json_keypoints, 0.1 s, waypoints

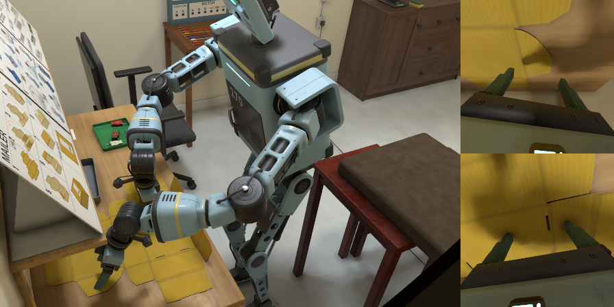R 475 72 835, 1 0 -100, -1 -100 0, 106. L 672 293 877, 46 -7 -89, 27 96 6, 90. Base. Camera 709 1111 1883, -36 -71 -61, -90 43 5
{"right": {"points": [474.0, 72.1, 954.7, 475.8, 135.0, 834.8, 474.9, 9.4, 834.7]}, "left": {"points": [616.7, 301.8, 983.0, 686.7, 345.8, 880.0, 656.7, 239.9, 873.4]}, "base": [0.0, 0.0, 0.000]}

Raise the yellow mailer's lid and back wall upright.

{"right": {"points": [473.3, 70.8, 938.9, 473.4, 134.3, 819.1, 474.3, 8.2, 818.6]}, "left": {"points": [619.1, 302.4, 956.0, 682.1, 349.7, 850.0, 674.8, 239.7, 854.0]}, "base": [-0.1, 0.3, 0.000]}
